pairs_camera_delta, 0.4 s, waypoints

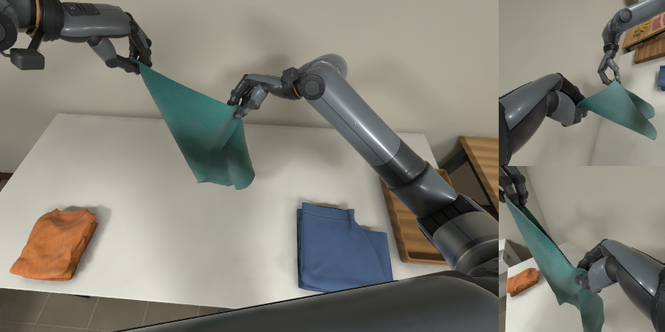R -32 -132 592, -63 66 41, -50 -75 43, 3, tips 17 40 123, 25 59 125, 6 60 126, -13 52 121. L -208 -185 456, 9 32 94, -75 64 -15, 0, tips 15 -44 121, 24 -55 124, 6 -56 125, -13 -51 121. Base. Head -9 56. Camera 1670, 0 -56 -83

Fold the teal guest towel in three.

R: position x=+7 y=+1 z=+4 rotation rx=+0.1 ry=+0.2 rz=+0.0 grip=-3 thumb thumb_x=+1 thumb_y=+9 thumb_z=-3 index index_x=-1 index_y=-9 index_z=-3 middle middle_x=+0 middle_y=-5 middle_z=-2 ring ring_x=+0 ring_y=+0 ring_z=+0 | L: position x=-1 y=-1 z=-1 rotation rx=+0.2 ry=-0.2 rz=+0.0 thumb thumb_x=+6 thumb_y=-27 thumb_z=-14 index index_x=-1 index_y=+17 index_z=-8 middle middle_x=+0 middle_y=+10 middle_z=-5 ring ring_x=+0 ring_y=+0 ring_z=+0 | base forward=+0 left=+0 turn_left=+0.0 | head pan=+0.0 tilt=-0.1
